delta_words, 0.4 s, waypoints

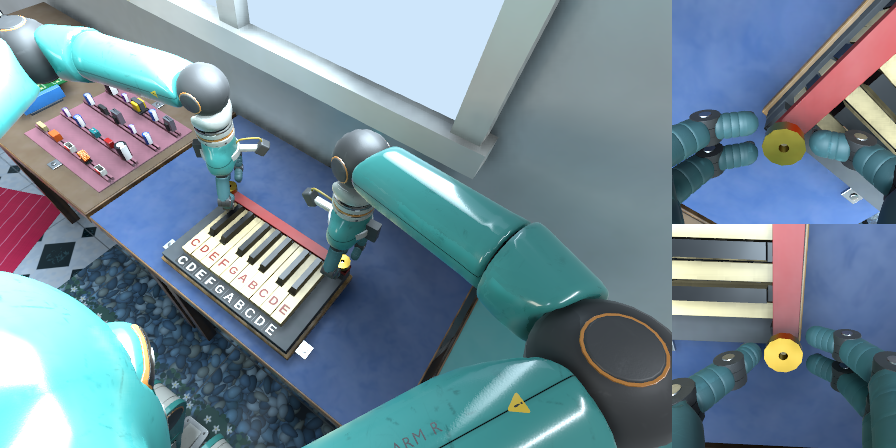R 48 545 307, -1 100 -3, 52 3 85, 32, tips 0 -25 146, 12 24 147, -12 24 147. L -167 561 465, 0 100 4, 6 4 -100, 33, tips 0 25 129, 12 -24 130, -12 -25 130. Base. Camera 619, 5 82 57, 100 -7 0

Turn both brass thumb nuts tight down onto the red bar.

R up 1 near 1 ccw 52 open 1t500500500i500500500m500499500 L up 1 away 1 tipaway 1 ccw 52 open 1t500500500i500501500m500500500
